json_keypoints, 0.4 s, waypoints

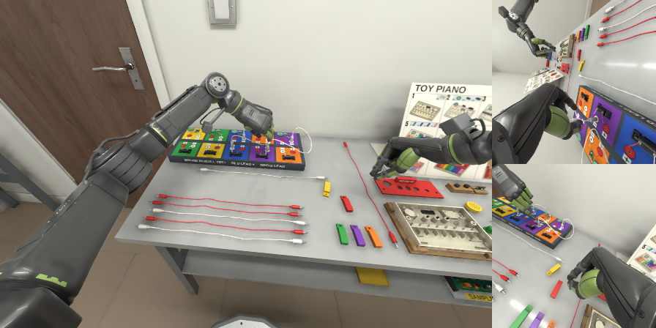R 467 -287 136, -5 36 -93, 99 14 0, 0, tips 13 38 123, 19 49 125, 7 44 68, -10 41 61, -22 41 55. L 629 1 117, 49 -27 -83, 46 89 -2, 12, tips 15 -28 124, 15 -66 126, 7 -43 71, -10 -41 62, -22 -40 56. Base. Head 6 42. Camera 105 7 466, 74 7 -67, 10 -100 0
{"right": {"points": [473.4, -331.0, 247.4, 457.2, -288.7, 135.8, 477.0, -286.0, 135.7], "thumb": [13.0, 38.4, 123.3], "index": [19.0, 48.7, 124.9], "middle": [6.5, 43.6, 68.2], "ring": [-9.6, 41.2, 61.0], "little": [-21.7, 40.6, 54.8]}, "left": {"points": [570.6, 33.1, 216.6, 636.5, 14.7, 116.8, 622.0, -13.5, 117.4], "thumb": [14.6, -28.1, 124.0], "index": [15.4, -66.4, 125.6], "middle": [6.8, -43.3, 70.7], "ring": [-10.1, -40.9, 61.7], "little": [-21.8, -40.0, 56.3]}, "base": [0.0, 0.0, 0.000], "head": [0.100, 0.733]}

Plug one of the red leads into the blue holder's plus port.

{"right": {"points": [473.8, -329.1, 246.1, 457.6, -286.9, 134.5, 477.4, -284.2, 134.4], "thumb": [13.2, 41.5, 122.3], "index": [19.2, 50.3, 125.0], "middle": [6.5, 43.6, 68.1], "ring": [-9.6, 41.2, 60.9], "little": [-21.5, 40.6, 54.6]}, "left": {"points": [569.9, 34.9, 219.6, 634.3, 14.8, 119.4, 621.3, -10.7, 120.2], "thumb": [14.7, -30.8, 124.0], "index": [15.2, -63.2, 125.2], "middle": [5.9, -43.2, 73.8], "ring": [-10.0, -40.6, 65.8], "little": [-20.9, -39.4, 59.1]}, "base": [-0.1, -0.1, 0.000]}
